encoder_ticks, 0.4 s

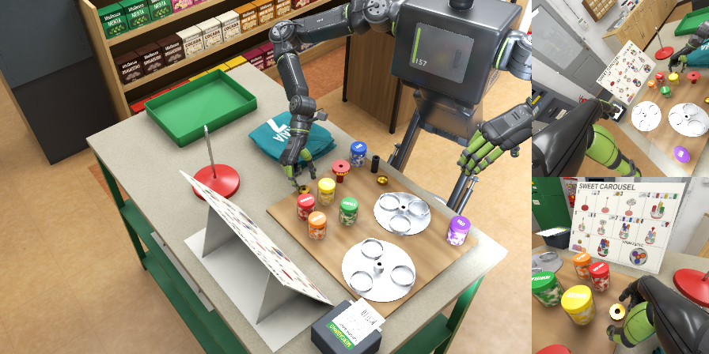R joints 46 62 -71 113 -148 37 -90, 488 -184 867, 10 54 -84, 98 -18 1, 31, tips 15 15 124, 15 78 126, 7 44 74, -10 40 66, -21 39 60. L joints 94 61 -56 99 98 -90 1, 466 271 1202, -1 0 -100, -77 64 1, 96, tips 15 12 123, 21 -106 124, 4 -106 125, -13 -107 122, -28 -104 102. Torso joints 440. Base. Camera 1315 395 1955, -51 -46 -73, -62 78 -6
2572,2752,1238,3332,369,2474,1020,31,15,15,124,15,78,126,7,44,74,-10,40,66,-21,39,60,3119,2744,1410,3175,3167,1026,2064,96,15,12,123,21,-106,124,4,-106,125,-13,-107,122,-28,-104,102,440,0,0,2048

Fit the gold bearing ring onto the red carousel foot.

2573,2740,1235,3309,372,2465,1012,30,15,15,124,15,78,126,7,44,74,-10,40,66,-21,39,59,3119,2744,1410,3175,3167,1026,2064,96,15,12,123,21,-106,124,4,-106,125,-13,-107,122,-28,-104,102,440,0,0,2048
